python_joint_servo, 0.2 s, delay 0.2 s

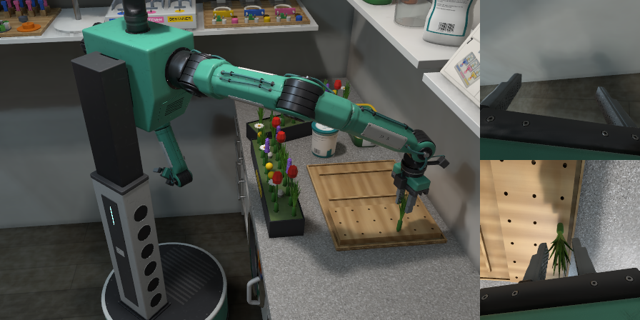R joints 46 104 -82 64 116 -64 -13, 239 -897 1048, -1 0 -100, -53 -85 0, 35. L joints 33 4 -137 46 -140 90 -50, 330 286 587, 24 87 -44, 59 -49 -64, 110. Torso joints 798. Base. Camera -894 -1175 1939, 65 52 -56, 62 -79 -2
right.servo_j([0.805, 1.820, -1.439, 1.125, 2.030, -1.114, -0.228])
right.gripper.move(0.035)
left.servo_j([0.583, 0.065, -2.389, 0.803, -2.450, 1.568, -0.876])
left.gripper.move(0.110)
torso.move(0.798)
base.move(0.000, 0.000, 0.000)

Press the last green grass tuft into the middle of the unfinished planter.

right.servo_j([0.796, 1.870, -1.291, 1.253, 1.932, -1.207, -0.126])
right.gripper.move(0.026)
left.servo_j([0.583, 0.065, -2.389, 0.802, -2.450, 1.567, -0.877])
